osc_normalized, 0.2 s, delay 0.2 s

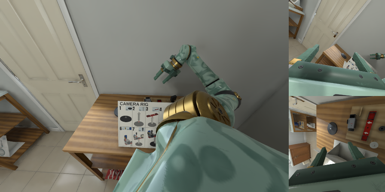R 233 -616 343, 56 16 -81, -56 -65 -51, 69. L 370 249 344, 68 -73 -7, -64 -64 42, 110. Base. Head -63 38. Camera 71 -77 647, 36 -70 -62, -89 -46 0

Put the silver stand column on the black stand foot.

[-0.152, -0.062, -0.221, 0.025, 0.262, -0.276, -0.09, 0.000, 0.000, 0.000, 0.000, 0.000, 0.000, -1.00, 0.000, 0.000, 0.000, 0.000, 0.000]
